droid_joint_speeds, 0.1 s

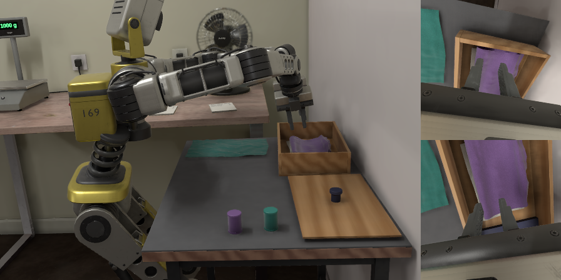R joints 102 5 -106 69 -78 63 -16, 543 58 110, 21 24 -95, 96 -23 15, 28. L joints 89 34 -83 73 83 -88 -66, 577 202 113, 15 -4 -99, 96 -24 16, 28. Torso joints 338. Base. Camera 134 -1260 491, 9 95 -29, 99 -11 -7

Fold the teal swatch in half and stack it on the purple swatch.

[0.04, -0.20, 0.02, 0.35, 0.09, 0.16, 0.53, 0.69, -0.13, 0.59, 0.05, 0.85, 0.11, -0.22, 0.29, 0.69, -0.001, 0.000, 0.000, 0.00]
